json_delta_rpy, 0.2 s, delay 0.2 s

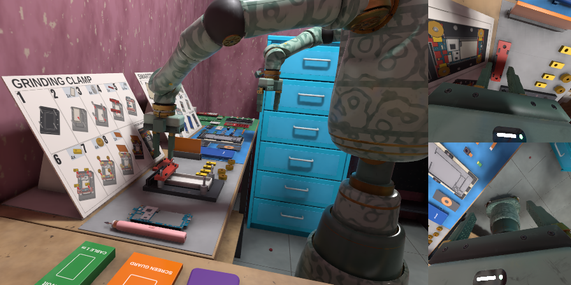R 446 -44 149, 0 0 -100, 0 -100 0, 110. L 458 471 39, 0 0 -100, -85 -53 0, 33. Base. Camera -208 950 310, 67 -70 -27, -71 -70 7

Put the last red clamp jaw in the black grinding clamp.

{"left": {"position": {"x": 0.7, "y": -0.1, "z": -7.0}}}
